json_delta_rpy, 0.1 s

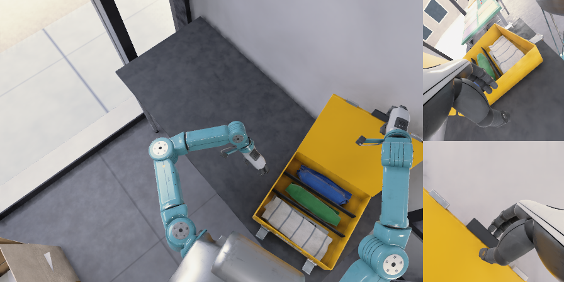R 748 -98 470, 43 5 -90, 90 9 43, 35, tips 15 22 124, 21 72 126, 4 72 126. L 464 195 164, 1 0 -100, 0 100 0, 50, tips 15 -14 124, 21 -79 125, 4 -79 125. Base. Camera 92 76 1339, 29 26 -92, 60 -80 -4

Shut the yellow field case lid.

{"right": {"position": {"x": 0.3, "y": 0.3, "z": -0.3}, "rotation": {"roll": -0.1, "pitch": 0.4, "yaw": 0.0}, "grip": 0.31, "thumb": {"thumb_x": -0.1, "thumb_y": 2.1, "thumb_z": 0.0}}}
